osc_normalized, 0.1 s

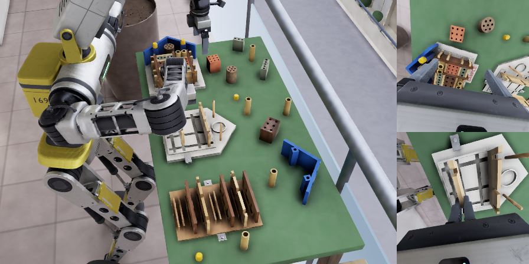R 316 21 98, 0 -1 -100, 96 29 0, 7. L 360 343 172, 0 0 -100, 35 -94 0, 110. Base. Camera 487 -951 1112, -7 67 -74, 100 9 -2

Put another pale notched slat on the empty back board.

[-0.001, 0.008, -0.045, 0.000, 0.000, 0.000, 1.00, 0.000, 0.000, 0.000, 0.000, 0.000, 0.000, -1.00, 0.000, 0.000, 0.000]
